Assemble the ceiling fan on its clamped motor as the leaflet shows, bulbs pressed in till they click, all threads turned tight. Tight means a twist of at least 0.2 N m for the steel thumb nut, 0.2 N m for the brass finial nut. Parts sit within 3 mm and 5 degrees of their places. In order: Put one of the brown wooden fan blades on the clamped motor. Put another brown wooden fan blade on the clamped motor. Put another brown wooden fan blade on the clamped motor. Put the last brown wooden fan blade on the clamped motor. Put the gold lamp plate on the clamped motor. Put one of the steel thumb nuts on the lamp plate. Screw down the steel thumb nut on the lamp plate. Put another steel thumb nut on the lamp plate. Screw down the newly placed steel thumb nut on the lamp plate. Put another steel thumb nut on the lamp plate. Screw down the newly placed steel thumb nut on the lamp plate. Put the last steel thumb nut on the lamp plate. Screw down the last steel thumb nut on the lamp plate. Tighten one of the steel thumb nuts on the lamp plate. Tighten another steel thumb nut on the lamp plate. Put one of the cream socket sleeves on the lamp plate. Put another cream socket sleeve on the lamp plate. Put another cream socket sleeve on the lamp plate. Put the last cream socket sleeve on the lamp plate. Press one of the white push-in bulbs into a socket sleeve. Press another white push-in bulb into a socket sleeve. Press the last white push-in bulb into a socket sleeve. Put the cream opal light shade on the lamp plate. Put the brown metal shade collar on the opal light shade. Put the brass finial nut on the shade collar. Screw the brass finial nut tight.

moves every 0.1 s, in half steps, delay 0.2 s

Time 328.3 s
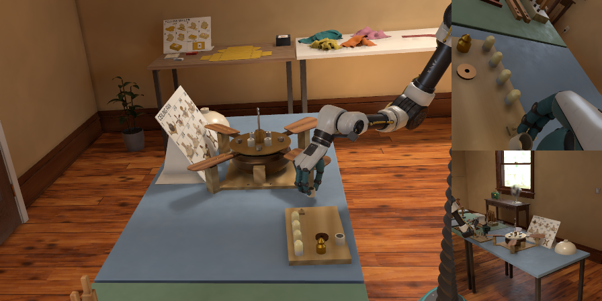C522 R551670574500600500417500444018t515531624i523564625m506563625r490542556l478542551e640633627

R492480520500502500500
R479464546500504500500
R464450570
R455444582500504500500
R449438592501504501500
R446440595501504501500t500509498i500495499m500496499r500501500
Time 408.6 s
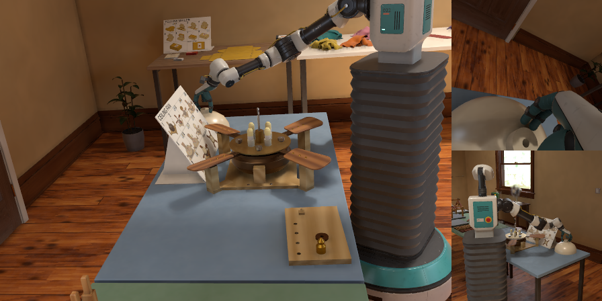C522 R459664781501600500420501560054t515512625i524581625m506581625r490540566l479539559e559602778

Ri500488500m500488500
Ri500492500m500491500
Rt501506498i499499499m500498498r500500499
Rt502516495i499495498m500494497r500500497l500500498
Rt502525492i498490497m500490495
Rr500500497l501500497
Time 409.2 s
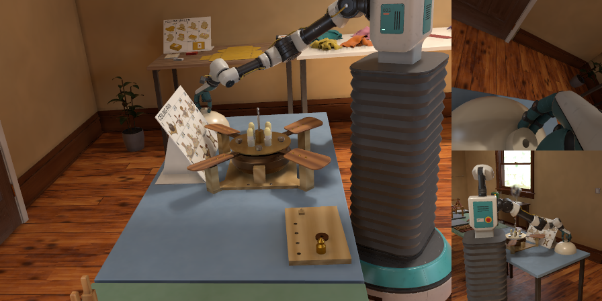C522 R459664781501600500420501560033t515522625i524570626m506571626r490540566l479539559e560602778

R503488500t502525493i498487497m499487496r500500497
R503466500t502525492i499486497r500500497l501501498
R502436504501502501500m499487496r500500497l500500498
R497404511504506501500t503526491m500487495r500500497l500500498
R493386519507510498500l500500498
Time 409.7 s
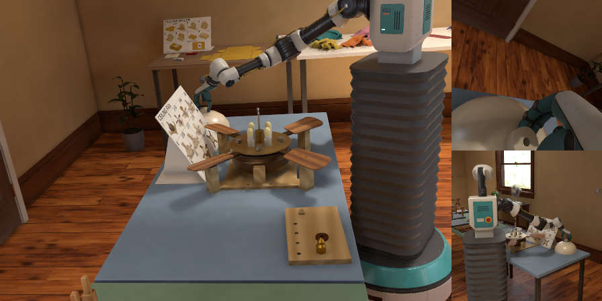C522 R459662781501600500420501560031t515525624i524571625m506571625r490540561l479540556e559601780

R491374519506512497500r500501497l500501498
R492370517506512497500m500487496l500501498
R495368514506510497500
R497370509504506496500
R501374501501502496500i497485496r499501499l500501499
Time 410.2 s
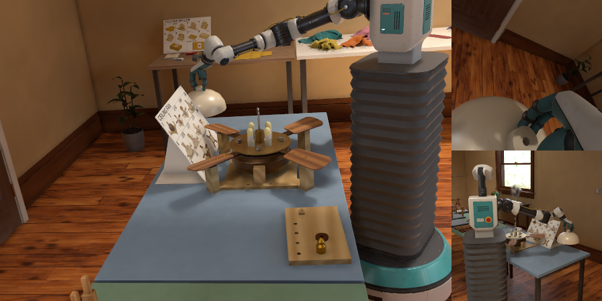C522 R456635785502600504425498566030t515525624i525571625m506570625r490541557l479541552e555585786

R507380493498500496500
R514382477496494496500
R520384458494488494500r500502499
R525398436493478496500
R529418412491472497500
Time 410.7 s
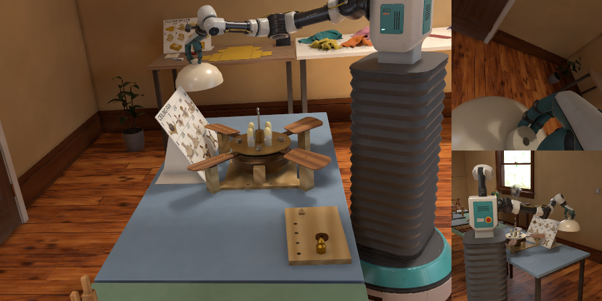C522 R456604784506600504426501567030t515525624i524571625m506570625r490542556l478542551e550576782

R530446396494466500500
R528472383496464502500
R524496379497462503500
R519508375496462504500
R520512381497464506500
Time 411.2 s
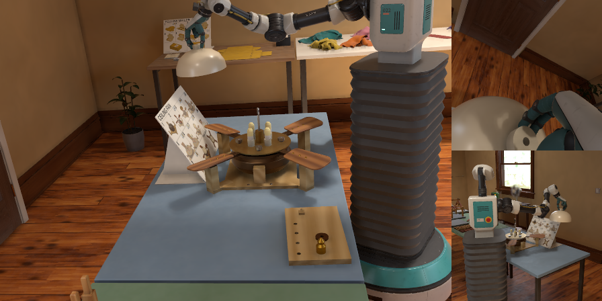C522 R461587761507600501412505546030t515525624i524571625m506570625r490543556l478542551e547578773

R518508388499468507500
R516496405499472504500
R511486422499478504500
R509484453500486503500
R507490481
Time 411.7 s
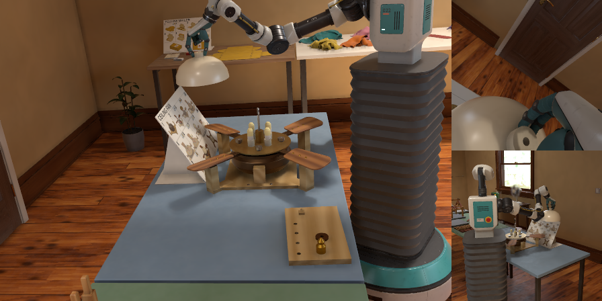C522 R465589731502600501402502517030t515525624i524571625m506570625r490543556l478542551e546588758

Rt502525492
hold
hold
hold
B501501500
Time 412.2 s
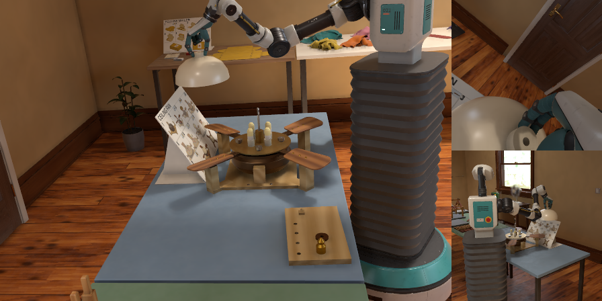C522 R465588725501600501401501511030t515525624i524571625m506570625r490543556l478542551e546589752

B502504498
B505510494
B509516491
B513523488
R504492493500500500500 B516529485
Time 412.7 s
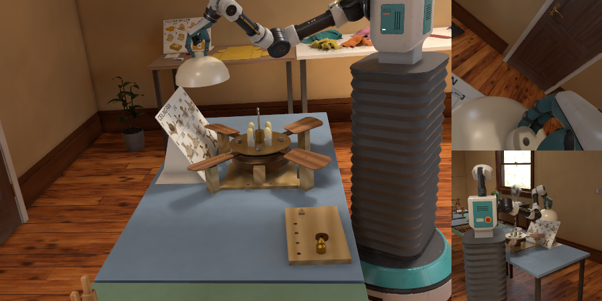C522 R466588725501600501401501512030t515525624i524571625m506570625r490543556l478542551e547589751

R503494494 B520534482
B523539479
B525544477
B528548474
B531552472
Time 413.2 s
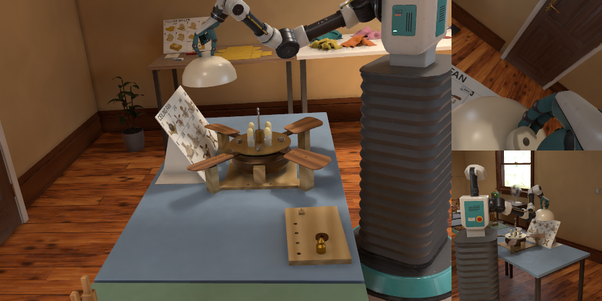C522 R474588720501600500402501518030t515525624i524571625m506570625r490543556l478542551e556589740

B533556470
B534559469
B536561467
B538563466
B538564466
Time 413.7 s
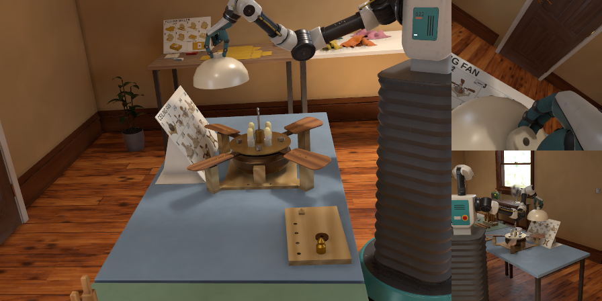C522 R486588709501600500404501528030t515525624i524571625m506570625r490543556l478542551e570589722

B538565465
B539566464
B539565465
B538564466
B537563466
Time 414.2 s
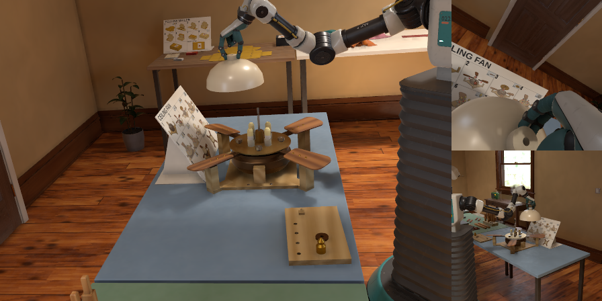C522 R500588695501600500408501540030t515525624i524571625m506570625r490543556l478542551e585589697

B535560467
B534558469
B532555471
B530550473
Rt501525492 B527546475
